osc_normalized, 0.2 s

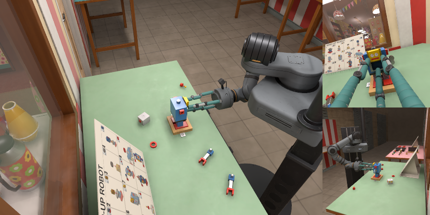R 383 220 118, 50 87 2, 76 -45 47, 39. Base. Camera -81 849 881, 51 -49 -71, -72 -70 -3

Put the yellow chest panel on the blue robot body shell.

[-0.008, -0.005, -0.029, -0.029, -0.016, 0.003, 0.53, 0.000, 0.000, 0.000]
